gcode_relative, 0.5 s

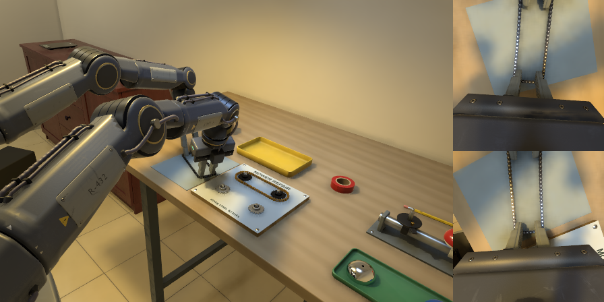R 617 203 19, 5 34 -94, 99 -17 -1, 22. L 642 331 17, -6 -34 -94, -98 18 0, 25. Camera 168 -482 510, 53 71 -46, 81 -59 4

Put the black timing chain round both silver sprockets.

T1 G91 G1 X1.0 Y-4.2 Z13.8 A0.0 B0.0 C0.0 S26.0
T2 G91 G1 X-0.3 Y-4.9 Z14.2 A0.0 B0.0 C0.0 S26.0
